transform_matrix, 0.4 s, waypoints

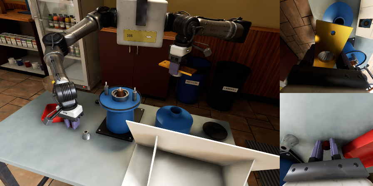R 626 -267 16, 0 0 -100, -28 -96 0, 23. L 510 179 275, 0 0 -100, 82 -58 0, 58. Camera 1156 25 552, -84 0 -54, -4 100 6
right matrix: 0.959 -0.283 0.000 0.626 -0.283 -0.959 0.002 -0.267 0.000 -0.002 -1.000 0.016; gripper: 0.023
left matrix: 0.577 0.816 0.003 0.510 0.816 -0.577 0.002 0.179 0.003 0.001 -1.000 0.275; gripper: 0.058

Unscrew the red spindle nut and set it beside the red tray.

right gripper: 0.038
left matrix: 0.578 0.816 0.003 0.511 0.816 -0.578 0.001 0.179 0.003 0.001 -1.000 0.277; gripper: 0.047
